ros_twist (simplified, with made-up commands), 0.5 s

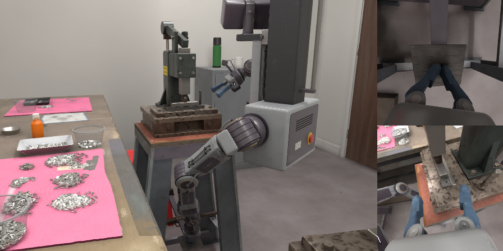R 326 -44 896, 58 60 -56, 77 -62 13, 72. L 346 104 236, 29 -31 -91, -72 -69 1, 0. Base. Camera -465 1097 1087, 62 -75 -24, -77 -64 0

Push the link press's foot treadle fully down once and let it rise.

right_twist: {linear: {x: 0.000, y: 0.000, z: 0.000}, angular: {x: 0.00, y: 0.00, z: 0.00}}
right_gripper: {position: 0.072}
left_twist: {linear: {x: 0.003, y: -0.003, z: -0.006}, angular: {x: 0.00, y: 0.00, z: 0.00}}
left_gripper: {position: 0.000}
cmd_vel: {linear: {x: 0.000, y: 0.000}, angular: {z: 0.000}}
